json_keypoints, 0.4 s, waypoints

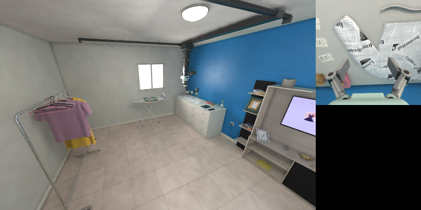R 454 -2 996, 0 0 -100, 0 100 0, 96. Base. Camera -1728 -2541 1938, 32 88 -36, 94 -34 -2
{"arm": {"points": [454.4, -2.3, 1115.9, 454.4, -60.3, 995.9, 454.4, 55.7, 995.9]}, "base": [0.0, 0.0, 0.000]}

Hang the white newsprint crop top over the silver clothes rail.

{"arm": {"points": [452.2, -7.7, 1110.8, 454.7, -48.7, 990.8, 449.7, 33.2, 990.8]}}
